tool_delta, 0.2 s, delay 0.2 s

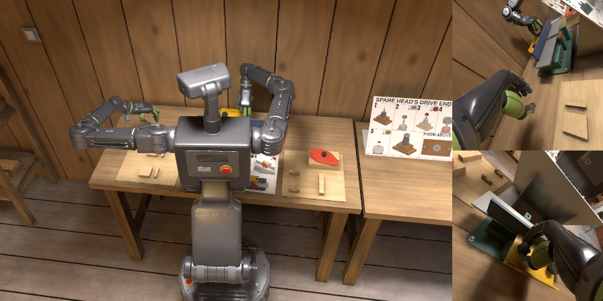R 64 1354 1568, -2 100 2, -14 2 -99, 25, tips 15 26 124, 24 67 125, 6 65 125, -10 42 56, -22 42 51. L -412 1334 1505, 23 97 12, -86 26 -43, 24, tips 15 -27 124, 21 -66 126, 5 -66 125, -13 -67 121, -27 -68 110. Base. Camera 1501, -2 72 70, 100 3 0

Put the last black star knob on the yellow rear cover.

R500501503500500500485t502518495i499491497m499491496r500500500l500500500 L500500500500500500501t500500500m500500500r500500500l500500500
